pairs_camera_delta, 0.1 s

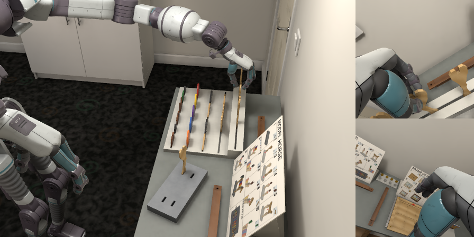R -269 116 825, 2 76 65, 95 18 -24, 119, tips 21 -14 152, 30 130 154, 6 130 155. L 271 -149 1683, 5 76 65, -99 -6 16, 15, tips 22 -40 153, 34 -75 154, 9 -75 154. Base. Camera 1152, -2 -76 -65

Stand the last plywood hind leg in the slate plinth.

R: position x=+0 y=+0 z=+0 thumb thumb_x=+0 thumb_y=+0 thumb_z=+0 index index_x=+0 index_y=+0 index_z=+0 middle middle_x=+0 middle_y=+0 middle_z=+0 | L: position x=+0 y=+2 z=+0 grip=-7 thumb thumb_x=+0 thumb_y=-3 thumb_z=+0 index index_x=+0 index_y=+4 index_z=+0 middle middle_x=+0 middle_y=+3 middle_z=+0 | base forward=+0 left=+0 turn_left=+0.0
